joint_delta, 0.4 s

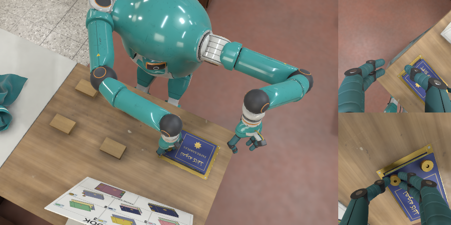R joints 125 1 -64 55 -94 98 107, 443 222 47, -2 1 -100, -90 44 2, 15, tips 0 -17 145, 12 15 146, -12 16 146. L joints -4 92 65 122 -87 110 -16, 368 467 156, 24 18 -95, 68 -73 4, 41, tips 0 30 145, 12 -29 147, -12 -28 146. Torso joints 366. Base. Camera 778 312 1127, -40 -13 -91, -40 91 5

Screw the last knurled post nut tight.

R500498501499501502775507t500496500i500504500m500504500 Lt500500500i500500500m500500500 B500500500
